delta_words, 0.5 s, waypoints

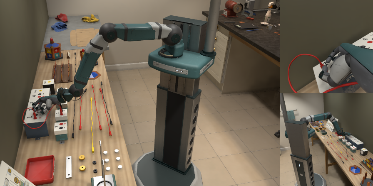R -529 821 1183, -47 47 -74, -84 0 54, 5, tips 19 35 105, 18 64 107, 7 45 63. Base. Camera 947, 1 50 86, 100 -1 0

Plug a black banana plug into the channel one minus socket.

R right 48 up 69 away 34 tipaway 7 ccw 1 tipright 4 open 5t499496501i500500500m499499511 B500500500
